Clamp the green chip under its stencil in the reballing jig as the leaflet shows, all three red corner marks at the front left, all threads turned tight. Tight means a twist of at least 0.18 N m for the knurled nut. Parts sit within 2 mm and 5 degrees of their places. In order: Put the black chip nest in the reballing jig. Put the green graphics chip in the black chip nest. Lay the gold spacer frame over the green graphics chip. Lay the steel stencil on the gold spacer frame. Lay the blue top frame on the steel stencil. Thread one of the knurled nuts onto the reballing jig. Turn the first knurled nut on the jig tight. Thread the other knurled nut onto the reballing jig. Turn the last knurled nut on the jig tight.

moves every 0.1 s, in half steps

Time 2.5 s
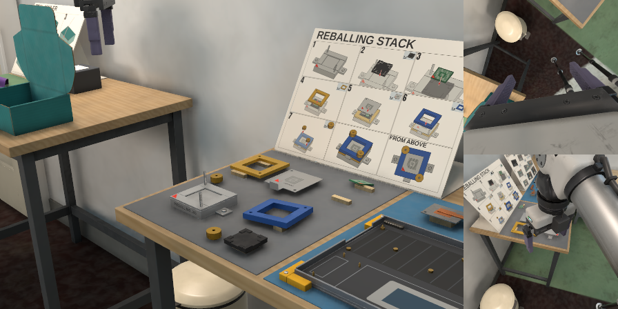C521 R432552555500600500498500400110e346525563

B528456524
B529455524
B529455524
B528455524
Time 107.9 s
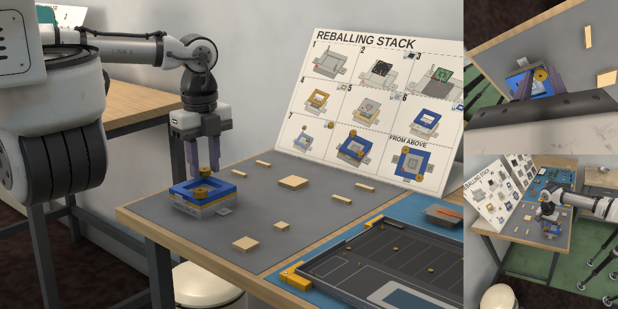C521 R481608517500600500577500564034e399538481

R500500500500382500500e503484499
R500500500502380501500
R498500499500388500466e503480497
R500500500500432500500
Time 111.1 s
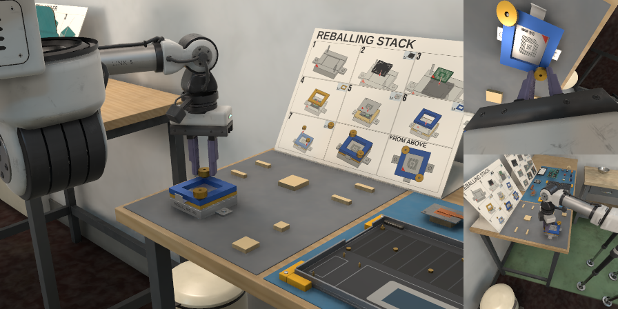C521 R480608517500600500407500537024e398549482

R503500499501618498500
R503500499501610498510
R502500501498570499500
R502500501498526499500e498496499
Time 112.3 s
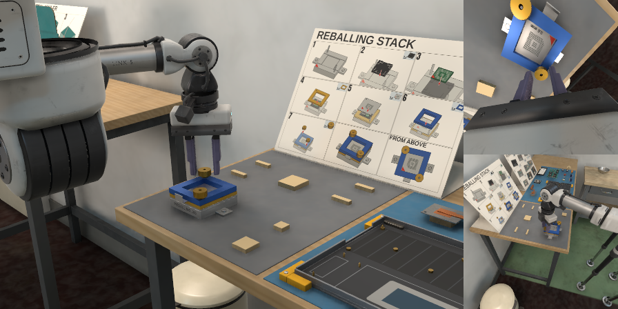C521 R481608517500600500400500497034e398550482

R500502500500392500500
R500498500499392502500e504492502
R500496500500392500500e502486501
R500502500500392500500
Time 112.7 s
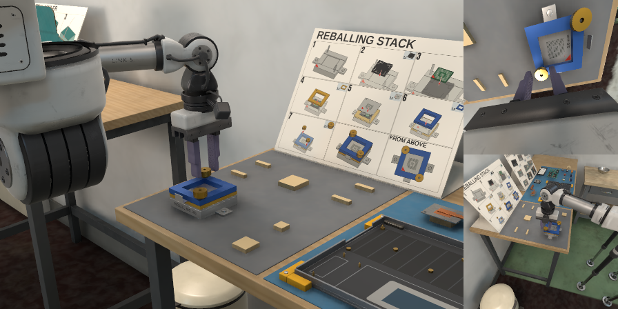C521 R481608517500600500434500425034e398547481

R500502500500392500500e502496501
R500500500499392502500e500490500
R498500499499392502500
R500500500500392500500e501488498
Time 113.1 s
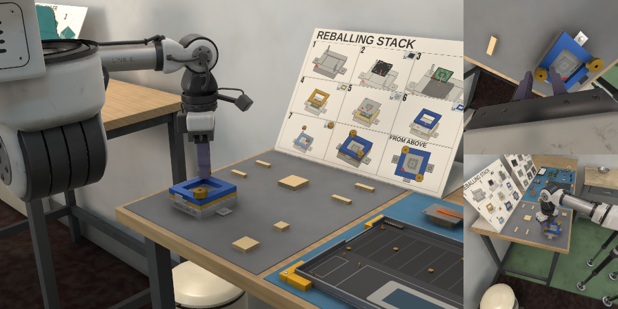C521 R481608517500600500509500400034e398546481

R500500500500390500500
R500500500500390500500e501486498
R500498500500392500500
R500500500499392502500
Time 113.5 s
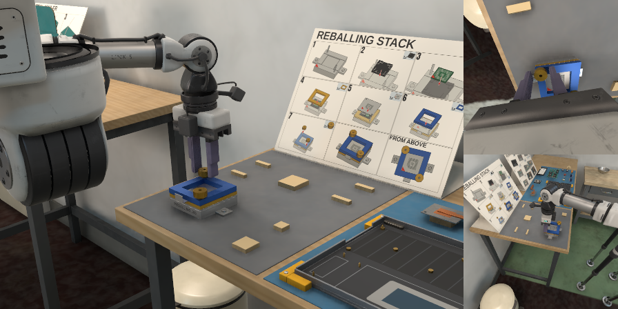C521 R481608517500600500579500439034e398543481

R500500500499392502500e503486499
R500500500500392500500
R500500500500392500500e499484497
R500500500500400500466
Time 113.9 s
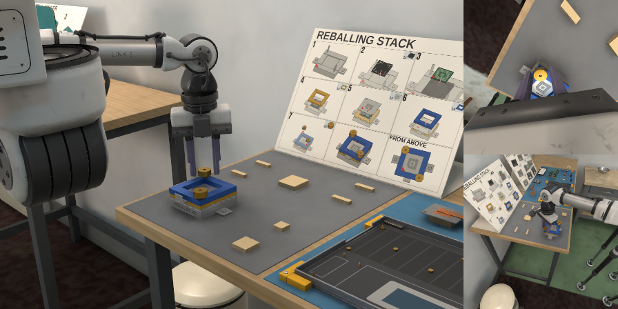C521 R481608517500600500599500516034e399541481

R500500500500438500500
R500500500500478500500
hold
hold
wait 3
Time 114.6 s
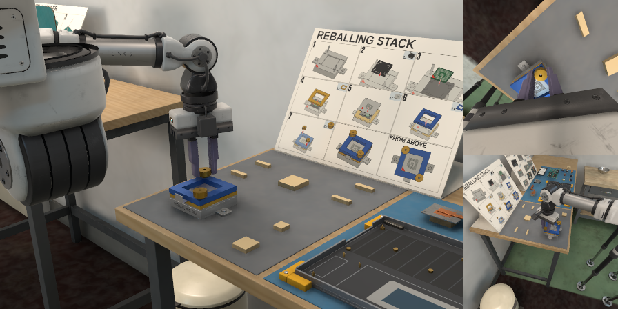C521 R481608517500600500594500534025e399540481

R502500501500546500500
R502498501500590500500e499510502
R502498501500606500500
R502498501500610500500e499512502
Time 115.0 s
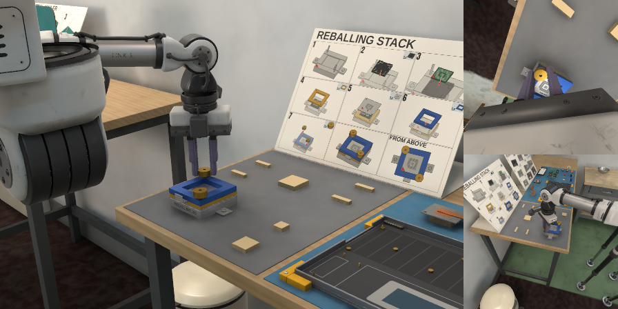C521 R480608517500600500598500482025e398542481

R502498501501610498500e498506499
R502498501501610498500
R502498501500610500500
R502498501498608499500e499512502
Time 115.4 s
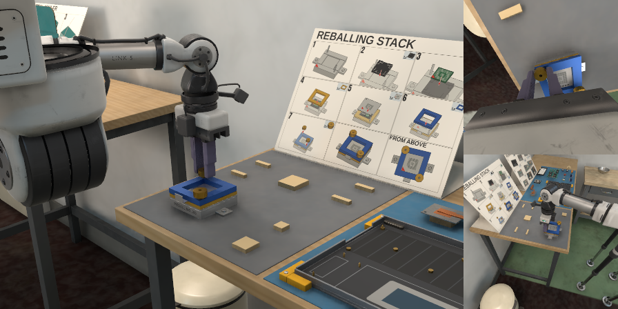C521 R480608517499600500553501416025e398545481

R502498501499608497500
R502498501499608497500e496504498
R502498501499608497500
R502498501501608498500
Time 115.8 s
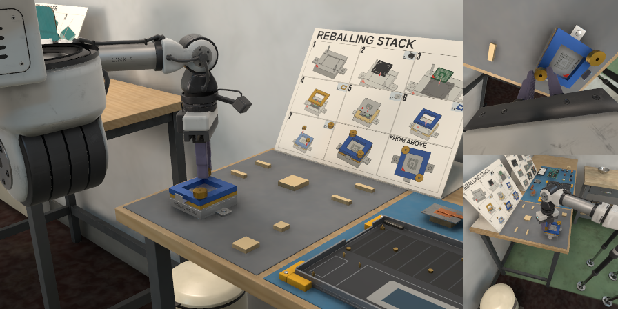C521 R480608517500600500476500403025e398546481

R502498501500610500500e498506499
R500498500500610500500
R499498502500608500500e499506502
R501498503501610498500
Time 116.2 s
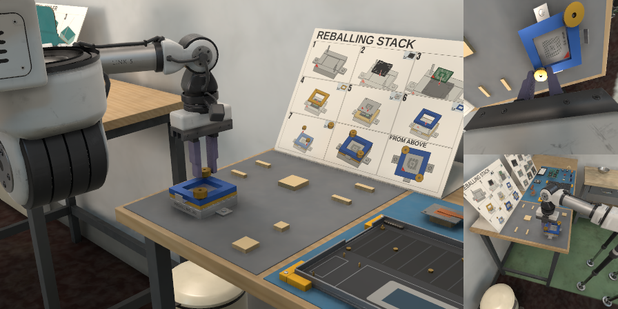C521 R481608517500600500413500450024e398549481

R502498501501610498500e498502499
R502500501500610500500
R502500501500610500500e500504500
R503500499499604497500
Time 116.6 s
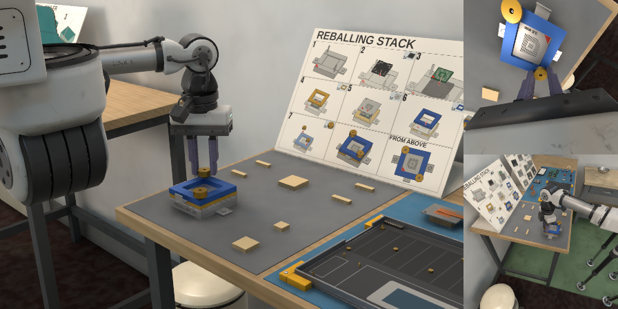C521 R480608517499600500404499529025e398549482

R501500498499564497500
R502500501500522500500
hold
R503500499500504500500
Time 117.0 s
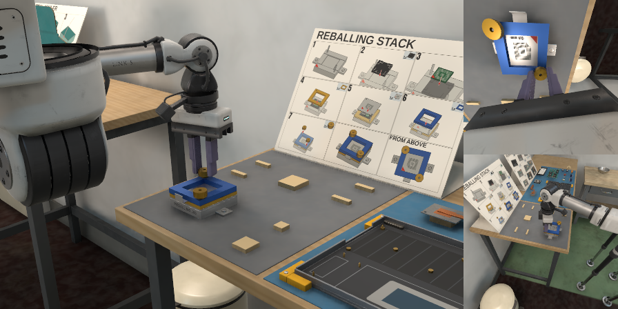C521 R480608517500600500416500554024e398550482

hold
R501500498500502500512
hold
hold
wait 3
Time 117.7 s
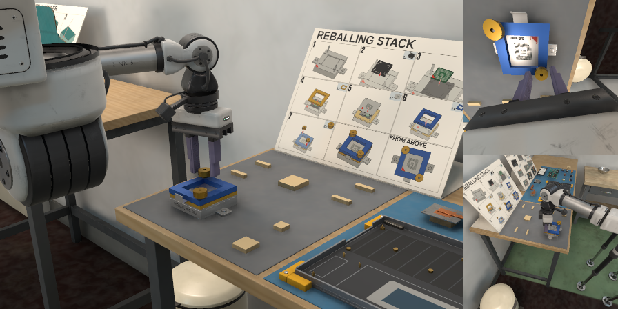C521 R481608517500600500417500555036e398550482

hold
hold
R499480502
R499456502
R500436500e503466499
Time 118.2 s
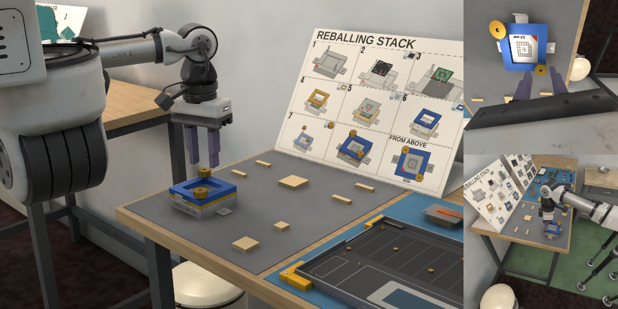C521 R481602517500600500417500555036e398548481

R500426500e503456497
R499422502e505460498
R500426500e507466499
R502438501e507470499
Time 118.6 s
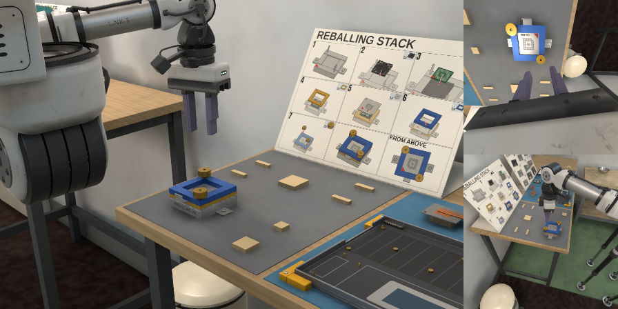C521 R481585517500600500417500555036e399540481

R500454500e505476498
R500474500e501488498
Re499492497
hold
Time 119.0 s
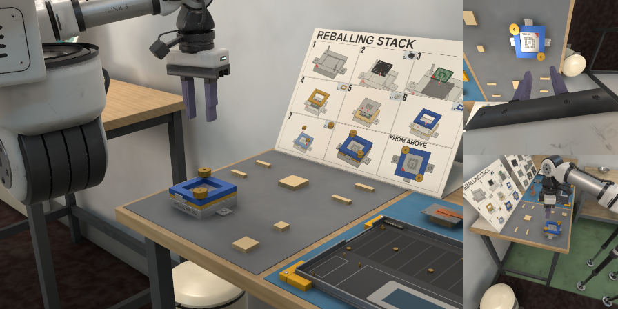C521 R481580517500600500417500555036e400536481

hold
hold
hold
hold
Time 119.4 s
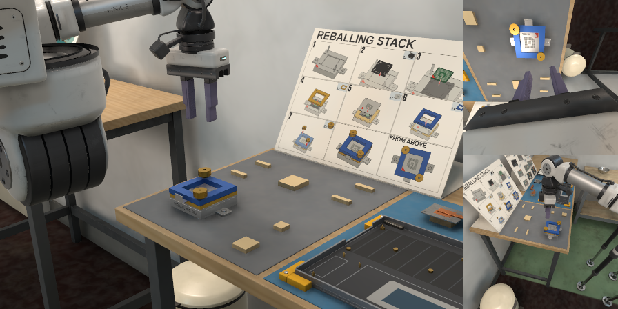C521 R481581517500600500417500555036e400536480

hold
hold
hold
hold
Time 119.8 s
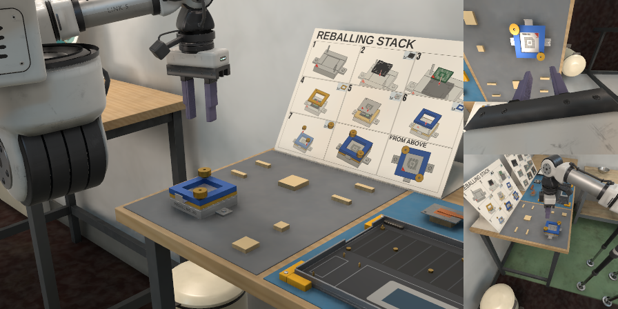C521 R481581517500600500417500555036e400536481

done
